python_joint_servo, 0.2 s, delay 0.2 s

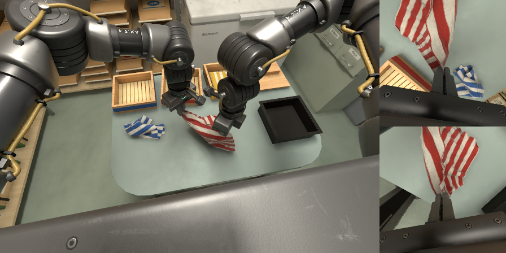R joints 100 22 -116 134 -68 -8 151, 366 -174 161, -1 0 -100, 73 -68 0, 3. L joints 92 -10 -111 78 -70 6 28, 492 -47 129, 0 0 -100, -49 87 0, 3. Torso joints 804. Camera 115 -12 682, 48 -9 -87, -18 -98 0
right.servo_j([1.742, 0.392, -2.018, 2.345, -1.188, -0.138, 2.640])
right.gripper.move(0.003)
left.servo_j([1.608, -0.166, -1.935, 1.368, -1.214, 0.106, 0.486])
left.gripper.move(0.003)
torso.move(0.804)

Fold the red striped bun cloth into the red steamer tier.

right.servo_j([1.778, 0.439, -2.008, 2.305, -1.191, -0.081, 2.561])
right.gripper.move(0.000)
left.servo_j([1.652, -0.149, -1.929, 1.391, -1.220, 0.141, 0.756])
left.gripper.move(0.004)
torso.move(0.805)
